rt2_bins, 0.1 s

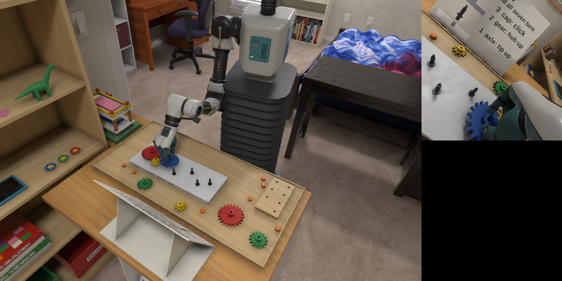R 518 -234 64, 1 0 -100, 99 -12 1, 8, tips 15 30 124, 16 62 125, 6 45 63, -10 43 56, -22 42 50. Base. Camera 1252 231 886, -71 -27 -65, -37 93 1

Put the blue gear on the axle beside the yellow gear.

0 128 128 127 128 128 128 255 128 128 128 128 128 128 128 128 128 128 128 128 128 128 128 128 128 128
